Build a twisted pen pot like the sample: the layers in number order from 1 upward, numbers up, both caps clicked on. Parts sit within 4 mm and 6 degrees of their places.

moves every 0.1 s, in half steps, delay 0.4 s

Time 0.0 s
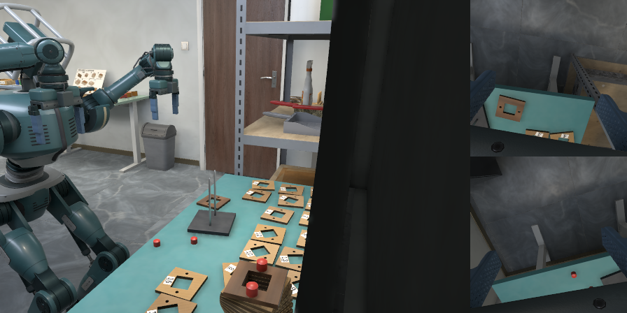C518 R390559462500600501543500590110e326516424 L441560547500600500541500591110e414518616

hold
B502499502
B507495506
B513490511
B520485517
B527481523
B533478527
B538474532
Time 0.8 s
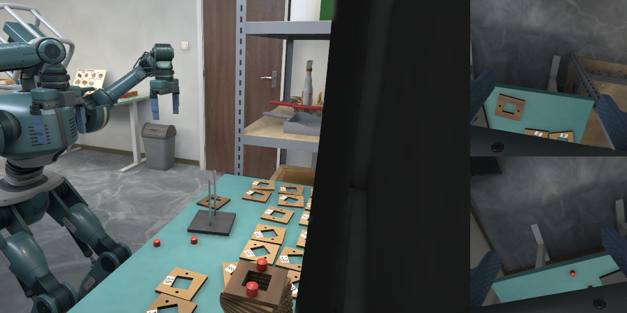C518 R392559461500600500541500591110e328516423 L442560546501600500540500592110e414518615

B543471536
B547469539
B550467541
B551466543
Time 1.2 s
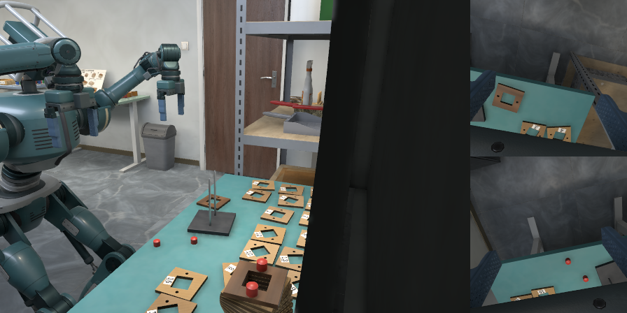C518 R408559452500600500534500594110e348516408 L450560541501600500532500595110e417518608

B552465543
B553465544
B551466543
B550467542
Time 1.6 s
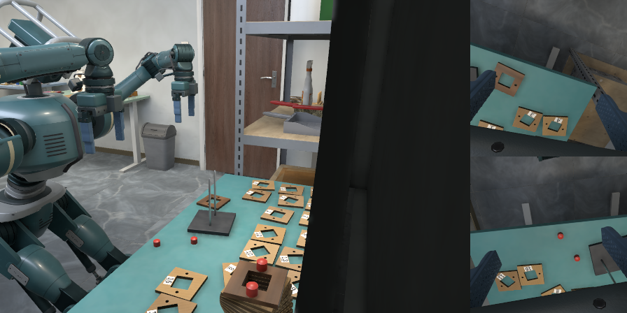C518 R432559442499600501522500598110e379516391 L463560536500600500520500598110e422518597

B547468539
B543470536
B539473533
B534477529
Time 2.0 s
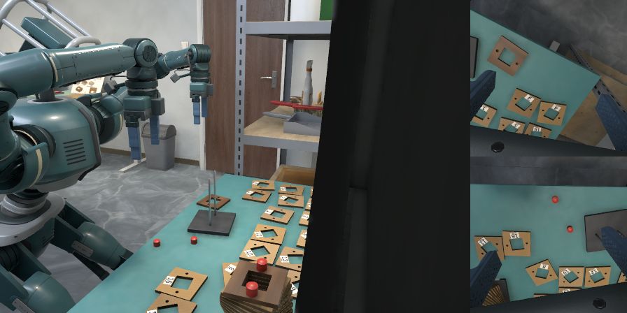C518 R459559434499600500509500600110e413516377 L477560532501600500507500600110e429518587

B529481524
B522485519
B515489513
B508494507
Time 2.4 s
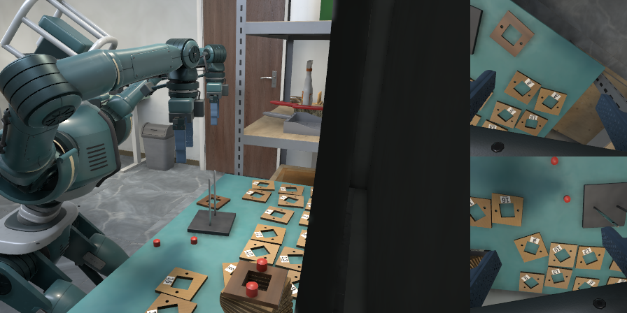C518 R480559431499600500498500600110e440516369 L489560530500600500497500600110e435518580

hold
hold
hold
hold
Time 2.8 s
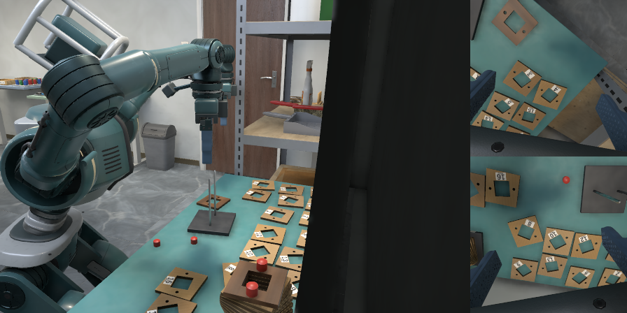C518 R489559430499600500494500600110e452516366 L494560529500600500493500600110e437518577

hold
hold
L500500500500458500460
L500500500500414500460e490484493
L500500500500398500460
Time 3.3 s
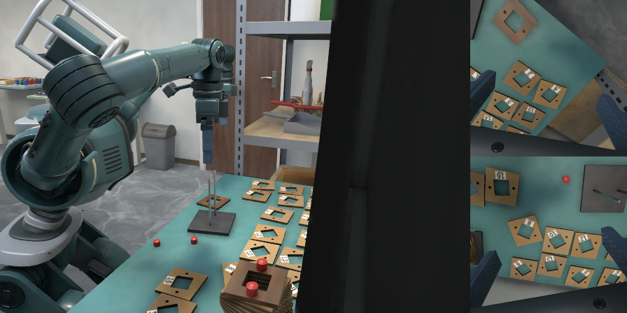C518 R489559430499600500494500600110e452516367 L494560529500600500493500600110e437518577

L500498500500398500460e488478489
L500500500500396500460
L500500500500396500460
L500500500500398500460e496494498
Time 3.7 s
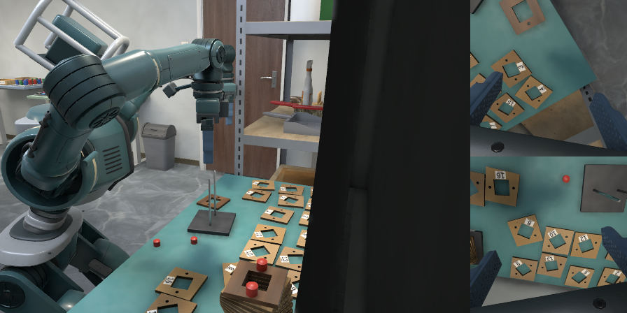C518 R489559430499600500494500600110e452516366 L494560529500600500446500584087e436516576

L500500500500396500460e499502502
L500500500500398500460
L500500500500396500468e500500500
L500500500500396500500
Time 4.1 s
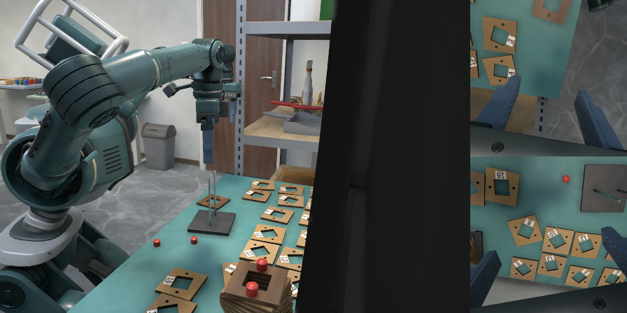C518 R489559430499600500494500600110e452516366 L494560529500600500402500521051e434513574

L499502502500398500500e501502503
L500500500500398500500
L501502498500404500500e502502501
L511514488497440496500e512514504
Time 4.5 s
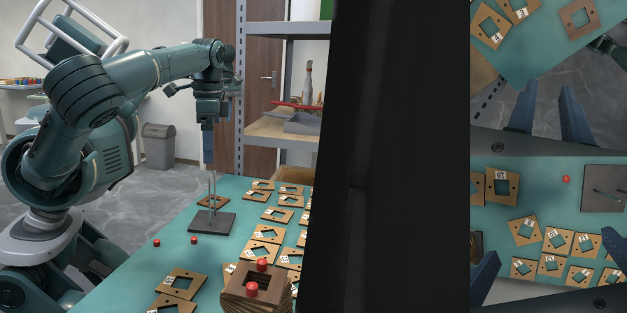C518 R489559430499600500494500600110e452516366 L494560529500600500415500447015e434512574

L522532475496480491500e519518503
L536552462494500486500e523516499
L544566451491504479500e527516496
L549574444488506476500e527520496
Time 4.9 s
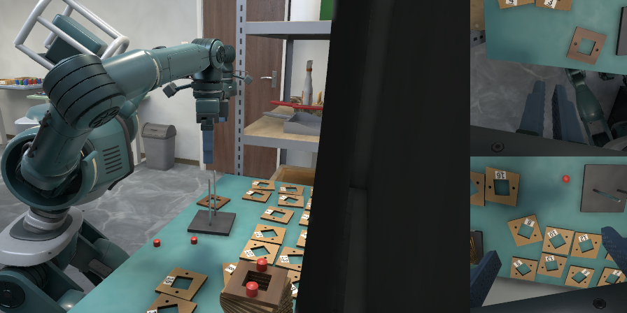C518 R489559430499600500494500600110e452516366 L494561528501600499463500407010e435513575

L550574443487508473500
L551574441487508473500
L552572444485506472500
L552570444486506470500
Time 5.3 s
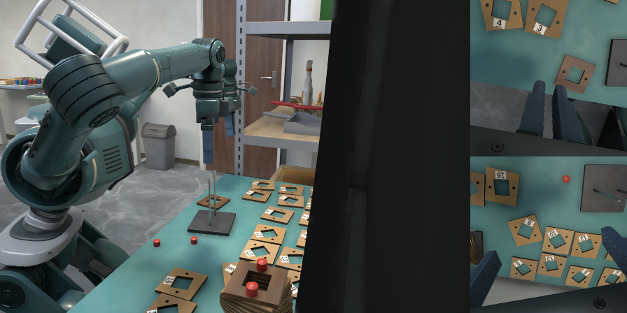C518 R489559430499600500494500600110e452516366 L504574519515599493462499407010e441517574

L552572444486508470500
L550572443488508471500e545540483
L550570443487506473500e548546478
L549570444486506475500e548548473
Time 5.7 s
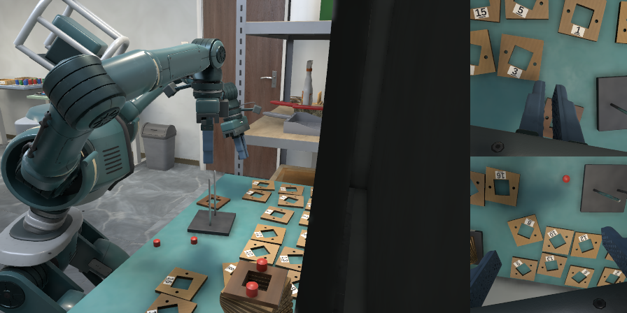C518 R489559430499600500494500600110e452516366 L515590506534592483457499409010e448523571

L547568445490506477500e548566478
L537556456492504485500
L527540469496502491500
L515520485
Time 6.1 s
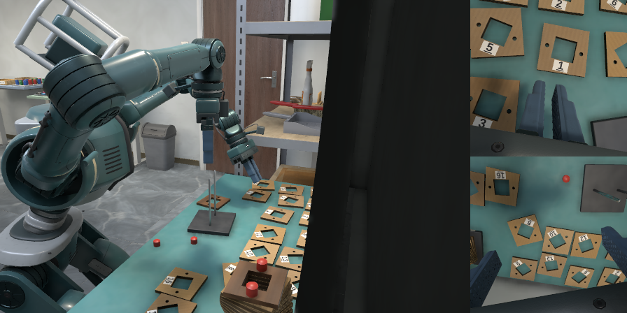C518 R489559430499600500494500600110e452516366 L525603496549583474453499411010e456529568

L505506496
hold
hold
hold
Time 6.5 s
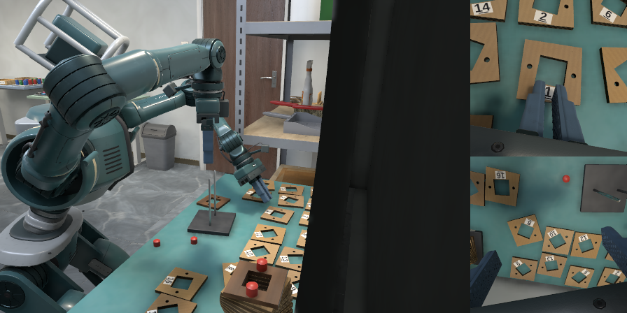C518 R489559430499600500494500600110e452516366 L532614487556577469451500413010e465541562

hold
L510506494
L521514486
L526520480
L529522479
L524526483
